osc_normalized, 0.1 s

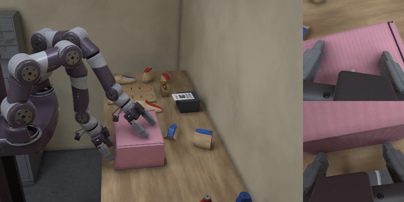R 372 -64 42, 46 0 -89, 2 -100 1, 94. L 551 -40 136, 66 -29 -70, -41 -91 0, 94. Base. Camera 421 -1293 949, 10 88 -47, 99 -11 0

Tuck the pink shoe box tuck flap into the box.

[0.006, 0.000, -0.001, 0.000, 0.000, 0.000, -1.00, 0.000, 0.000, 0.000, 0.000, 0.000, 0.000, -1.00, 0.000, 0.000, 0.000]
